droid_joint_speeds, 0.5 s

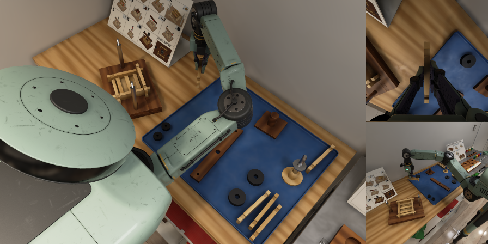R joints 18 108 -84 79 -73 99 25, 752 228 143, 1 -1 -100, 62 -79 1, 11. Torso joints 610. Base. Camera 54 -348 1046, 42 39 -82, 70 -71 2

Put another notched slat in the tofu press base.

[-0.33, 0.04, 0.02, 0.17, 0.06, -0.03, 0.17, 1.00, 0.000, 0.000, 0.000, 0.000]
